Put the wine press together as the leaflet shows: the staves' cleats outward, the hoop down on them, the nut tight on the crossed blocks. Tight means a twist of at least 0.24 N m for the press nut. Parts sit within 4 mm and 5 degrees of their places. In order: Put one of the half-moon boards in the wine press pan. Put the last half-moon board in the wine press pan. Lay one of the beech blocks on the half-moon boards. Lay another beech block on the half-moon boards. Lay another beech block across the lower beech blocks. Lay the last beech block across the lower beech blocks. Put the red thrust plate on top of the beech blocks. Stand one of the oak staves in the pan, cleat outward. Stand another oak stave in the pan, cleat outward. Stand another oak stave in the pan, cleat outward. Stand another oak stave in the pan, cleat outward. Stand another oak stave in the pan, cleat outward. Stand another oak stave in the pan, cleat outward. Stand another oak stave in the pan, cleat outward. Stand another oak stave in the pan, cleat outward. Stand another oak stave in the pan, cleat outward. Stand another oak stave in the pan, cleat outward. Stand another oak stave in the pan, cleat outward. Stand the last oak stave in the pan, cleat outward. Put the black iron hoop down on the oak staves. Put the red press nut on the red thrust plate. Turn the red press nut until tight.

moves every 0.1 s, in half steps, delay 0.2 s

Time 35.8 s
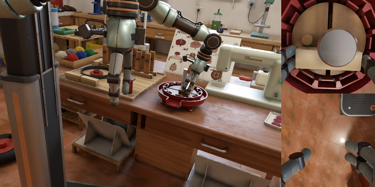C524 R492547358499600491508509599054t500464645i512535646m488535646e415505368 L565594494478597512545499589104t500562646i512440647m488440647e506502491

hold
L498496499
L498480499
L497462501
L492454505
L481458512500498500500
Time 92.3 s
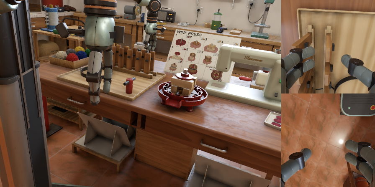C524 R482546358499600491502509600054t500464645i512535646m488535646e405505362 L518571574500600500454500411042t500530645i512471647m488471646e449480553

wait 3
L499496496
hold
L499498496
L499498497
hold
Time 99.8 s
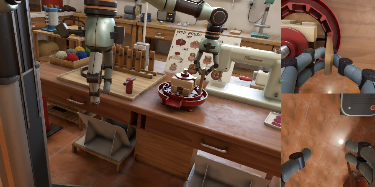C524 R482547358499600491502509600054t500464645i512535646m488535646e404505362 L577572488498600501590503457006t500513644i512490646m488489646e501492489

Lt500485493i500513494m500512495
L498498499t500495498i500505498m500504498
L498494499t500501500i500499500m500499500
L498476499t500502500i500498500m500498500
L497458501t500503500i500497500m500497500
L492444510500504500500t500504500i500496500m500496500
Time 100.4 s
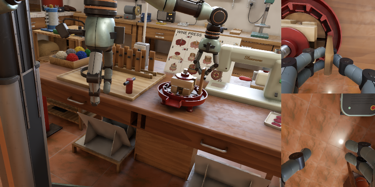C524 R482547358499600491502509600054t500464645i512535646m488535646e404505362 L576571488498600501590503457010t500515645i512488647m488487646e500493489

L487438523500512500500t500511500i500488500m500489500
L474450548500536500500t500508500
L464462570500564500500t500506500
L460474575500586500500
L461482573500600500500t500501501
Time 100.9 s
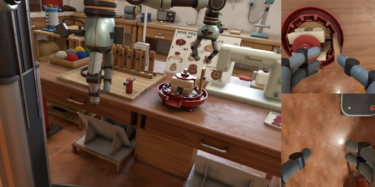C524 R482547357499600491502509600054t500464645i512535646m488535646e404505362 L572558497499600502576502435030t500524645i512477647m488477646e493498496

L463490567499602502500
L463492567499606502500
L463494567500606500500
L463496567500606500500
L463498567499604502500
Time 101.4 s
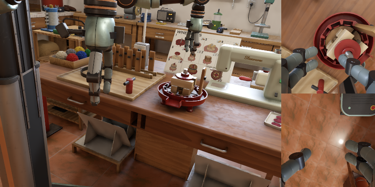C524 R482547358499600491502509600054t500464645i512535646m488535646e405505362 L563555516501600502492502400033t500526646i512475647m488476646e483500512

L462500569499606502500
L464502566498604499500
L464504566498602499500
L464504566500604500500
L464506566502606501500
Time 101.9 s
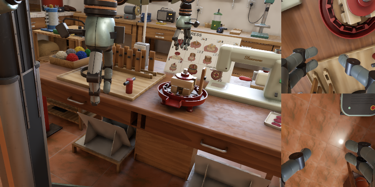C524 R482546358499600491502509600054t500464645i512535646m488535646e405505362 L553556535502600500414502449033t500525646i512475647m488476646e473497528

L464508564501604503500
L462508565499604502500
L461508567500606500500
L462510563500604500500
L462510563502604501500
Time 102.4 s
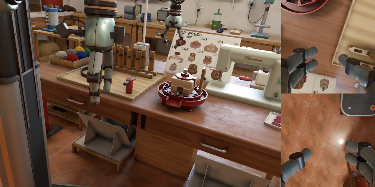C524 R482546358499600491502509600054t500464645i512535646m488535646e405505362 L544558553501600499410501543033t500525646i512475647m488476646e466490541

L463510561502602501500
L464512557500598500500
L464514557500598500500
L463516561502598501500
L463518561503596499500
